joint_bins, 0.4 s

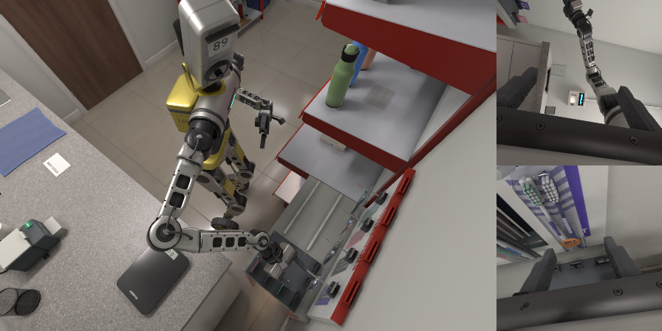R joints 72 93 -100 111 16 -39 -91, 450 -521 942, 73 -34 -59, -43 -90 -1, 66. L joints -26 27 -16 130 -70 55 2, 223 12 989, 9 -99 12, -1 12 99, 110. Torso joints 448. Base. Camera 346 -629 1843, -15 49 -86, 97 22 -5

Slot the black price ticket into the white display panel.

113 99 125 58 232 160 37 154 128 128 128 128 128 128 128 255 128 128 128 128
